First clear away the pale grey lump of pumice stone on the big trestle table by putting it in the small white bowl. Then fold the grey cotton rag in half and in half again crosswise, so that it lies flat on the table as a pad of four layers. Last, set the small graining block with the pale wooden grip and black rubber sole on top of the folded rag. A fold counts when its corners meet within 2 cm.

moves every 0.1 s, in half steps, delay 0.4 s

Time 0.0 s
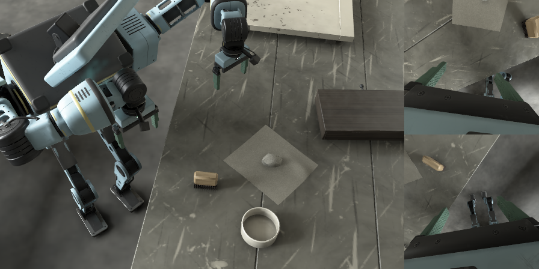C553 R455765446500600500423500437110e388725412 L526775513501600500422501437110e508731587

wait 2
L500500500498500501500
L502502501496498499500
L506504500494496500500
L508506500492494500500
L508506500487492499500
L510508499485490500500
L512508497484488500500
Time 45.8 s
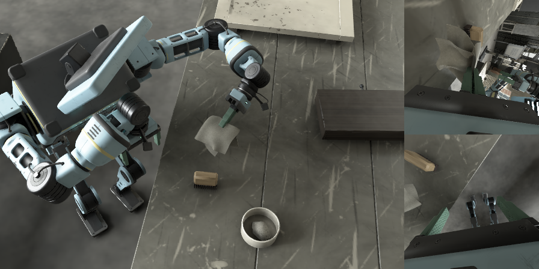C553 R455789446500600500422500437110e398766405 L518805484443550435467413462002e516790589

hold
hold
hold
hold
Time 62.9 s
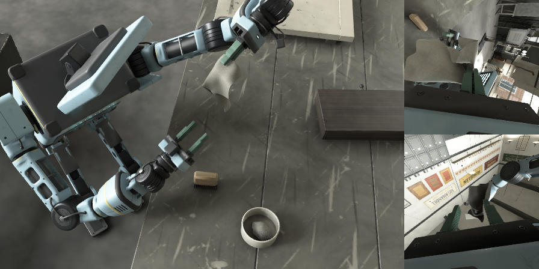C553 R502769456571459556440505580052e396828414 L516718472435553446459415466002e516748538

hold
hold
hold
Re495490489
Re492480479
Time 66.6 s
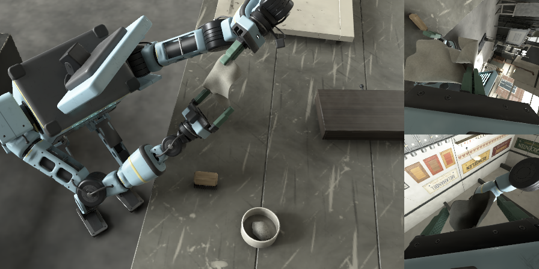C553 R518758478569443545453512588110e414822432 L516718473435553446459415466002e516748538

R502500499500500500492
hold
R500500500500500500492
hold
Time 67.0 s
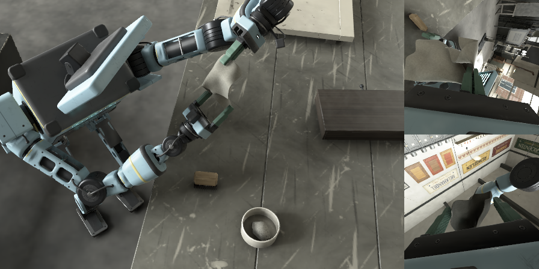C553 R519758478569444545453512588095e414821433 L516718473435553446459415466002e516748538

R500500500500500500492
hold
R500500500500500500495
hold
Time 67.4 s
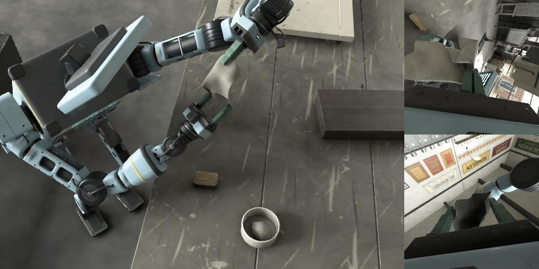C553 R519758478569444545453512588079e414821433 L516718473435553446459415466002e516748538

hold
hold
R500500500500500500492
hold
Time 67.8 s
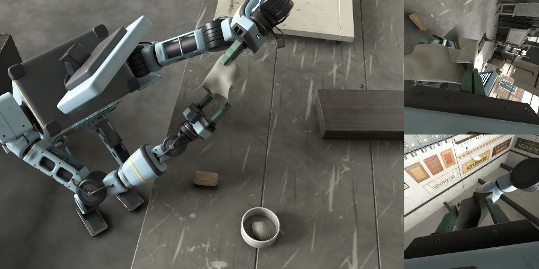C553 R519758478569444545453512588066e414821433 L516718473435553446459415466002e516748538

R500500500500500500492
hold
R500500500500500500494
hold
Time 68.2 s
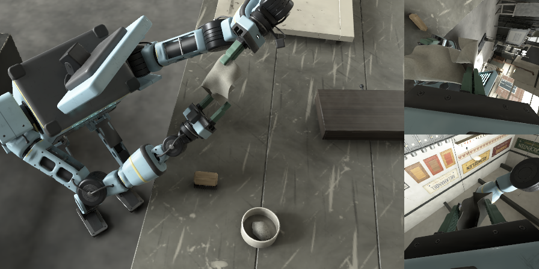C553 R519758478569444545453512588058e414821433 L516718473435553446459415466002e516748538

hold
hold
R500500500500500500492
hold
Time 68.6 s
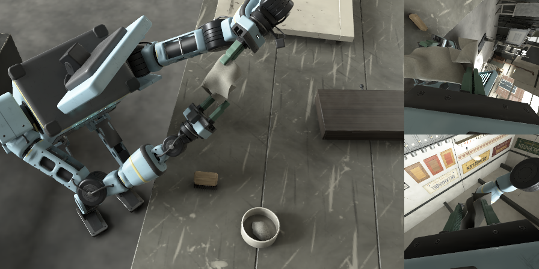C553 R519758478569444545453512588044e414821433 L516718473435553446459415466002e516748538

R500500500500500500492
hold
R500500500500500500492
hold
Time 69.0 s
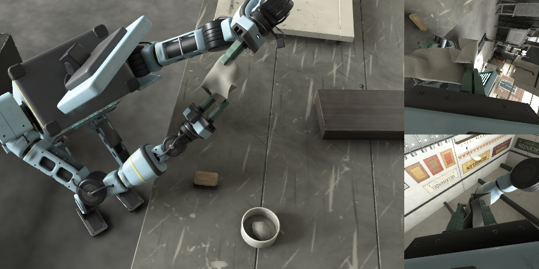C553 R519758478569444545453512588036e414821433 L516718473435553446459415466002e516748538

hold
hold
R500500500500500500492
hold
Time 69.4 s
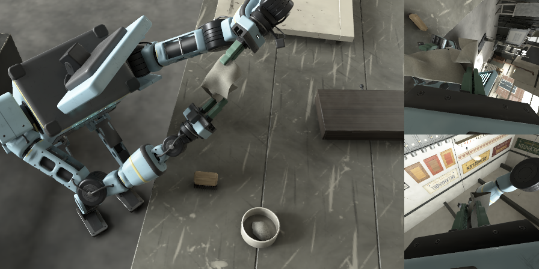C553 R519758478569444545453512588020e414821433 L516718473435553446459415466002e516748538

R500500500500500500495
hold
R500500500500500500497
hold
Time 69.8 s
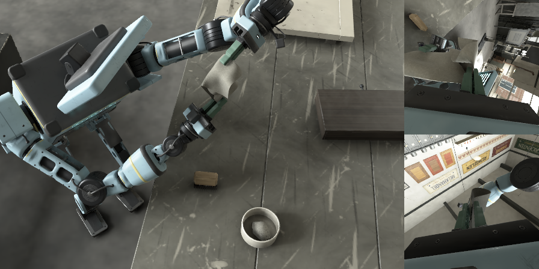C553 R519758478569444545453512588012e414821433 L516718473435553446459415466002e516748538

hold
hold
hold
hold
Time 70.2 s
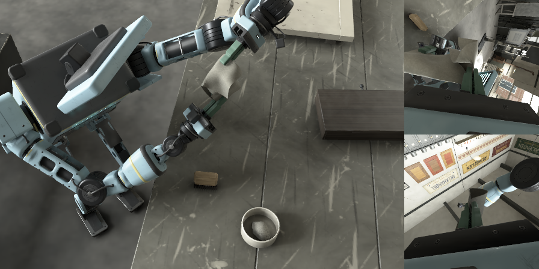C553 R519758478569444545453512588003e414821433 L516718473435553446459415466002e516748538

hold
hold
hold
hold
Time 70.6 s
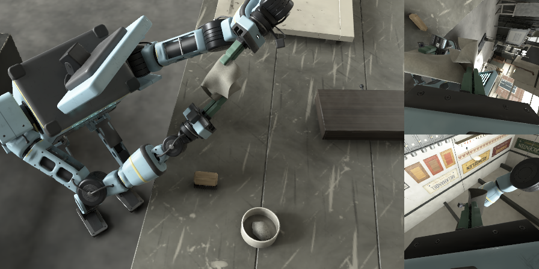C553 R519758478569444545453512588003e414821433 L516718473435553446459415466002e516748538

R498498499510494508500 L518504491497488503500
R498498499522488519500 L536510480495476505500
R499498498533482530500 L548516477493468506500
R499496496541476537500 L552518476492466508500
R497496497546474540500 L552520478492466508500
R497498497546474541500 L551526480491466506500
